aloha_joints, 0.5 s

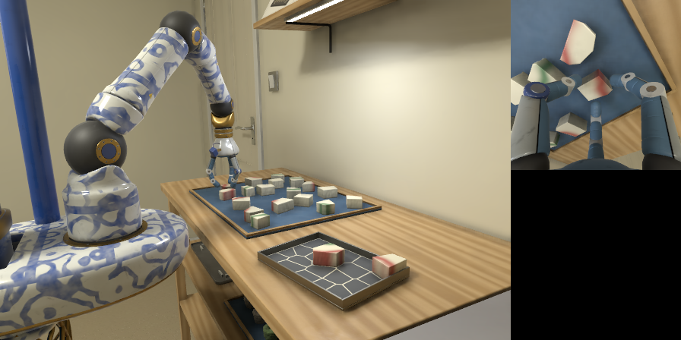R joints -24 39 24 93 -19 52 -53, 438 329 45, 0 0 -100, -32 95 0, 46, tips 0 -31 146, 27 15 146, -27 16 146. Torso joints 527. Base. Camera 61 -760 310, 40 90 -19, 91 -41 -4
[-0.414, 0.678, 0.427, 1.630, -0.340, 0.907, -0.926, 0.32, 0.000, -0.031, 0.146, 0.027, 0.015, 0.146, -0.027, 0.016, 0.146, 0.527, 0.000, 0.000, 0.000]

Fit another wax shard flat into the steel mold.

[-0.417, 0.690, 0.422, 1.635, -0.346, 0.890, -0.921, 0.27, 0.000, -0.027, 0.146, 0.023, 0.013, 0.146, -0.024, 0.014, 0.146, 0.527, 0.000, 0.000, 0.000]
